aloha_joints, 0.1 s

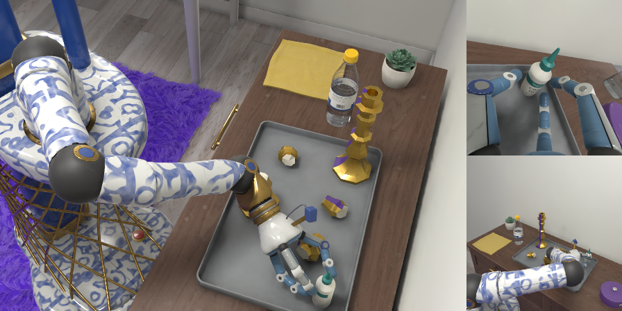R joints 29 80 64 105 23 -74 25, 728 84 860, 89 -18 -42, -21 -98 -1, 42, tips 0 -49 146, 17 10 147, -16 10 146. Torso joints 521. Base. Camera 939 -371 1835, -42 47 -77, 74 67 0
[0.505, 1.400, 1.111, 1.830, 0.398, -1.298, 0.432, 0.30, 0.000, -0.049, 0.146, 0.017, 0.010, 0.147, -0.016, 0.010, 0.146, 0.521, 0.000, 0.000, 0.000]

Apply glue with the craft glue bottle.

[0.493, 1.416, 1.106, 1.783, 0.388, -1.267, 0.423, 0.29, 0.000, -0.049, 0.146, 0.016, 0.009, 0.147, -0.016, 0.010, 0.147, 0.521, 0.000, 0.000, 0.000]
